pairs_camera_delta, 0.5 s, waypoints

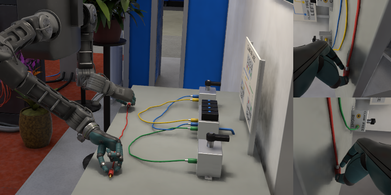R -115 233 1293, 11 81 -58, 99 -6 11, 10, tips 15 29 124, 15 64 125, 6 43 74, -10 40 66. L -86 29 1880, 19 37 91, -97 -7 23, 9, tips 14 -30 124, 15 -65 126, 6 -43 74, -10 -40 66. Base. Camera 1518, 3 -94 -33

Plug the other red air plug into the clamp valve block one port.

R: position x=-1 y=+6 z=+2 grip=-1 thumb thumb_x=+0 thumb_y=+0 thumb_z=+0 index index_x=+0 index_y=+0 index_z=+0 middle middle_x=+0 middle_y=+0 middle_z=+0 ring ring_x=+0 ring_y=+0 ring_z=+0 | L: position x=-1 y=+6 z=+2 rotation rx=-0.1 ry=+0.0 rz=+0.0 grip=+1 thumb thumb_x=+0 thumb_y=+0 thumb_z=+0 index index_x=+0 index_y=+0 index_z=+0 middle middle_x=+0 middle_y=+0 middle_z=-1 ring ring_x=+0 ring_y=+0 ring_z=+0 | base forward=+0 left=+0 turn_left=+0.0
